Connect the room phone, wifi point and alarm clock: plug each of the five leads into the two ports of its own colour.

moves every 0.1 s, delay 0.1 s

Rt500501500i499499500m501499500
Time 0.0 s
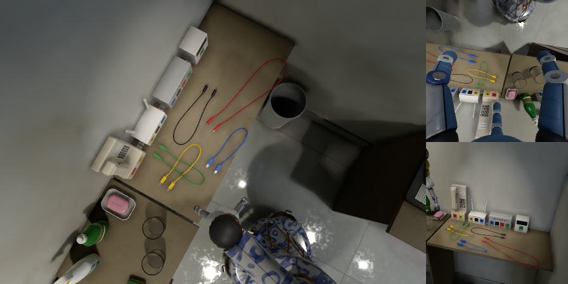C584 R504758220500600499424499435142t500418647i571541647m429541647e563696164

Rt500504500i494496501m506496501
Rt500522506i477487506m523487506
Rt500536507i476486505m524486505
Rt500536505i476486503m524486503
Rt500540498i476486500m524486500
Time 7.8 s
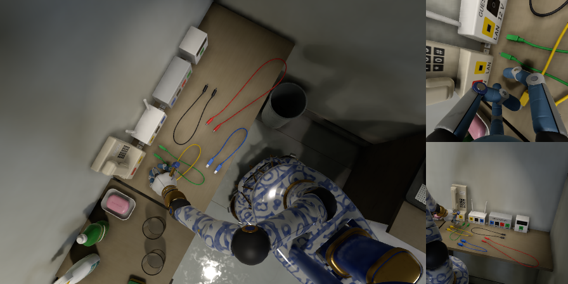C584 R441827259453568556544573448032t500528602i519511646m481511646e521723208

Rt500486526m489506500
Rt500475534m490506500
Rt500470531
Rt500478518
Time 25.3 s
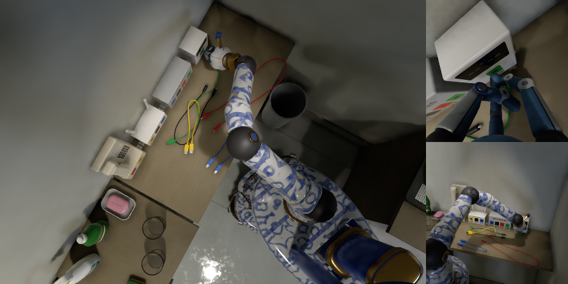C584 R489828373444569546580560506013t500528601i500506642m505494635e518744275

Ri517503504m483513511
Rm485512510
Ri516503503m485512509
Rm486509504
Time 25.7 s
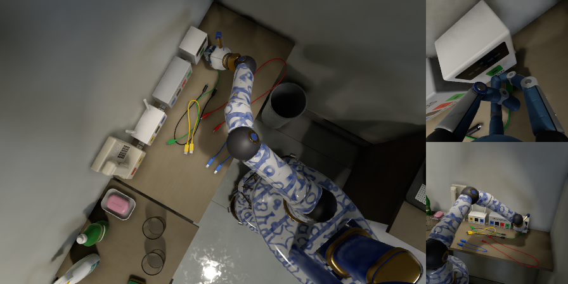C584 R489828373444569546580560506015t500528602i511508645m496501642e518744275

Rm490506503
Rt500500499
hold
hold
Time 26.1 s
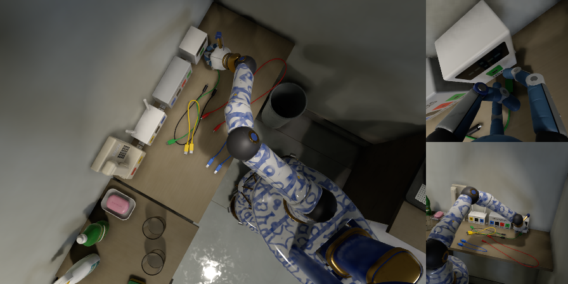C584 R489828373444569546580560506030t500528602i518510646m483510647e518744275

Rt500500501
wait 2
R500489497500498500500
R499480490499494501500
R498482476497485501500
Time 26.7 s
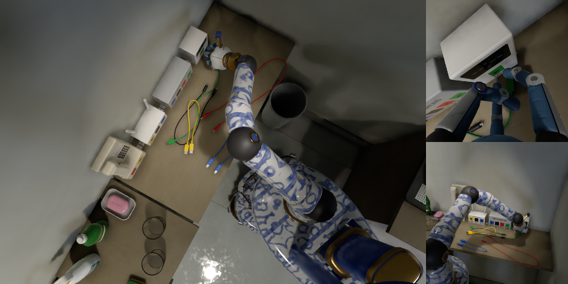C584 R489825372443569544579560507030t500528602i518510646m483510647e518743274

R497490463495476502500
R497495456493471502500
R496496455492470501500
R495497455492469500500
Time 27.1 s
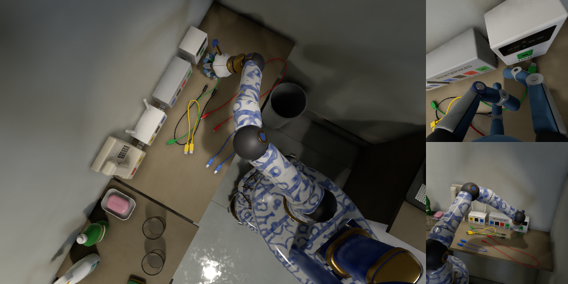C584 R487821355431570517571564530030t500528602i518510646m482510647e522737274

R495498454492469500500
R495499455492470499500
R494500454492470498500e496510503
R494500455493470497500e492512500
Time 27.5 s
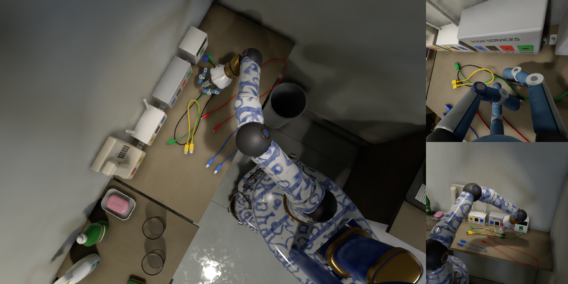C584 R484820334433571478554567551030t500528602i518510646m482510647e524737277

R494501455493469496500
R493501454493469496500
R493503455494470496500e492508496
R492505453495470495500e496503498
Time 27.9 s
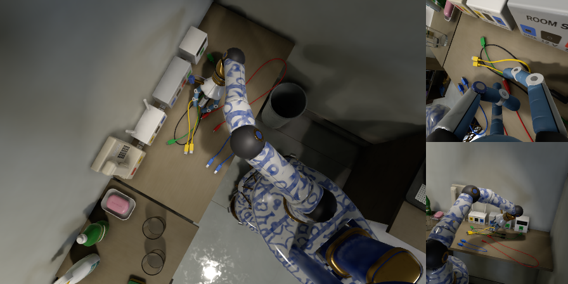C584 R482820314454570446531570564030t500528602i518510646m482510647e521741275

R491506453495470494500e498502498
R491507454496470494500e497503498
R492508457497473494500e492506494
R495505473498483496500e493506494
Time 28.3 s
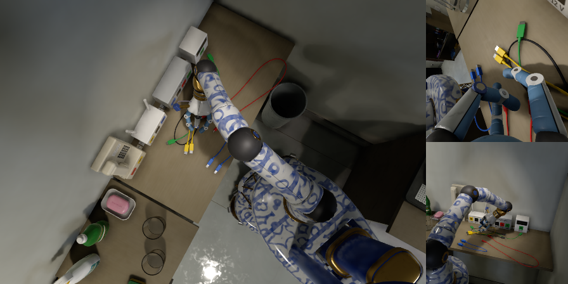C584 R479823293488569428508573568030t500528602i518510646m482510647e519742274

hold
hold
hold
Rt500497511i510506501m490506500
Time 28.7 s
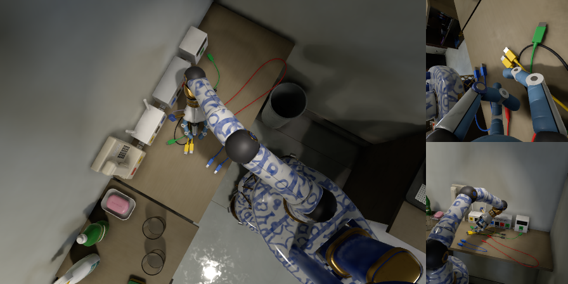C584 R479824288497568427503573568030t500528602i518510646m482510647e517743272

Rt500484528i516509502m485508501
Rt500475533i516509501m485509500
Rt500472528i516509500m484509500
Rt500476517i515508499m484509499
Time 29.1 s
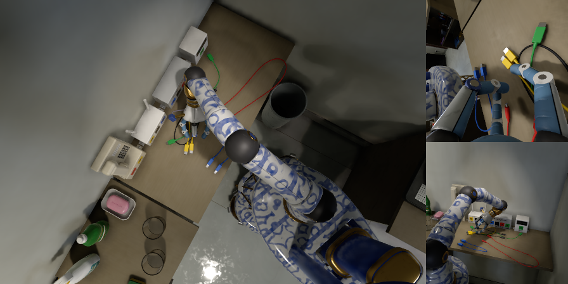C584 R479824288497568427503573568040t500510632i533519648m469518647e517743272

Rt500484510i511506499
Rt500491505
hold
hold
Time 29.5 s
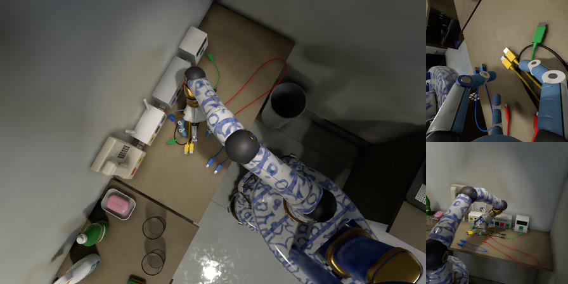C584 R479824288497568427503573568060t500489646i545526647m455526647e517743272

hold
hold
R496502491513501499500
R493504483526503499500
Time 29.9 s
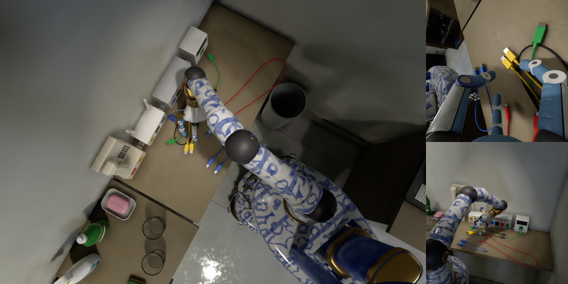C584 R479825288497570428503572570061t500489646i545526647m455526647e517743272

R492503479531503498500
R492504481531503498500
R492506482531503497500
R492506480532503496500
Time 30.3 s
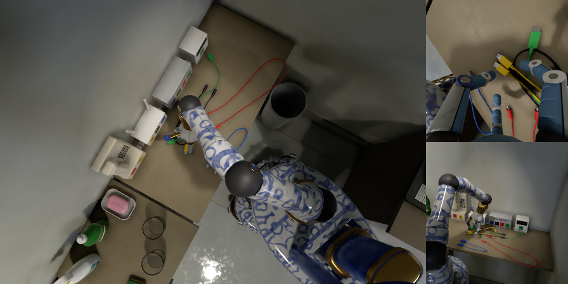C584 R475828281497594466509534594061t500489646i545526647m455526647e517727249

R491507480532503496500
R491508482530503496500e498505432
R492509486525503497500
R494510489519502498500
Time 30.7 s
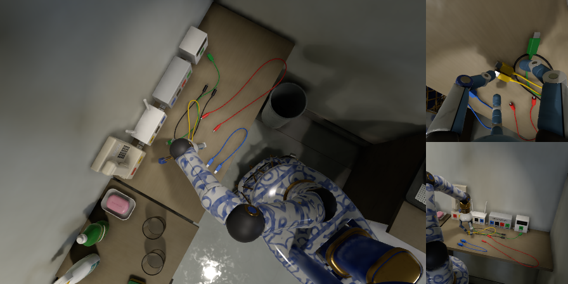C584 R472831274502600510514490599061t500489646i545526647m455526647e517723221

R497512494511501498500
R498512498
R499509504
R499505508
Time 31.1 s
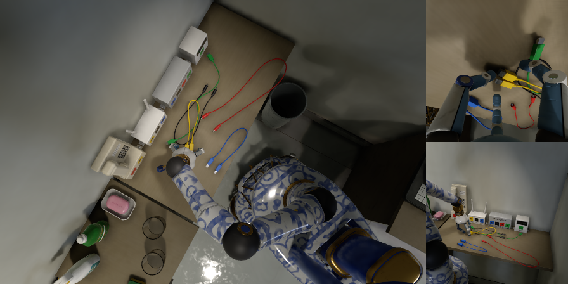C584 R470836273504597523515477596061t500489646i545526647m455526647e515729209

R497502509
R494501510
R492500511t500498501
R492500511
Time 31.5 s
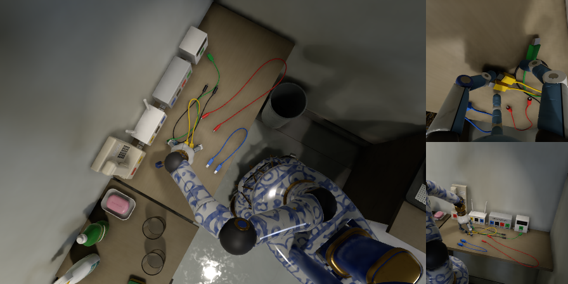C584 R469837276504597523515477596061t500489646i545526647m455526647e513731212

R493498509t500497502
R495495507t500497502
R499490504t500499501
R502486502t500501499
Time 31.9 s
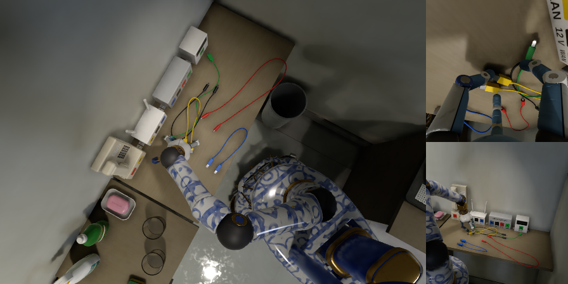C584 R466835280504597523515477596063t500486648i545526647m455526647e511732215

R502490500t500502499
Rt500502499
hold
R500500500
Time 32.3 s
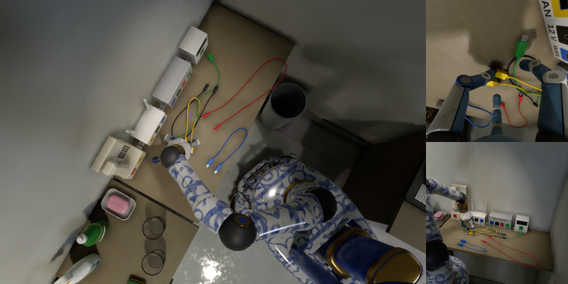C584 R466832280504597523515477596062t500488647i545526647m455526647e513730215

hold
hold
R502489501497499501500
R504479504492499501500
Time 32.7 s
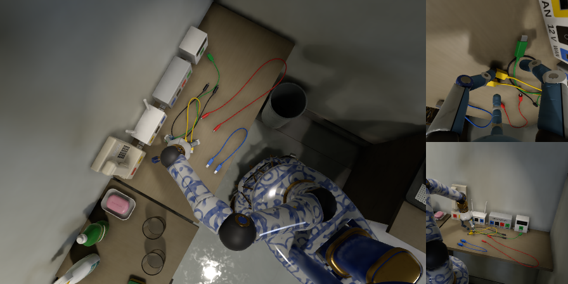C584 R466832280504597523515477596062t500488647i545526647m455526647e513730215

R510483509482499502500
R513492512472497503500
R514496515468496504500
R515496515467497504500
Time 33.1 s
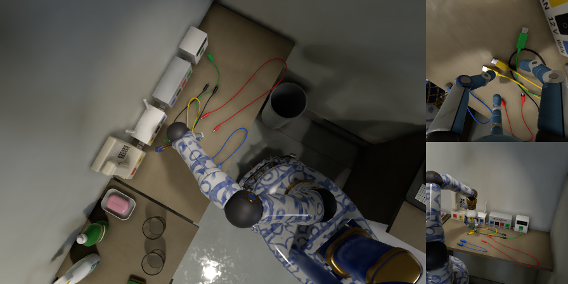C584 R471826283500600492512508599062t500488647i545526647m455526647e516724230

R515497515466497504500
R515499516465497504500
R515500516465497503500
R514500514468497502500
